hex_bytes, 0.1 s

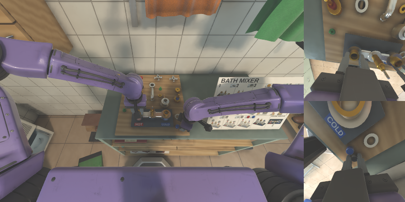R 172 600 215, 0 100 0, 42 0 91, 20. L -73 528 275, 0 100 0, 100 0 0, 31. Base. Head 0 57. Camera 628, 0 84 54, 100 0 0

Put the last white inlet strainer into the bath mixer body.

81180777C8027FC8C8E858747B37A4800800800AA4800800800800800
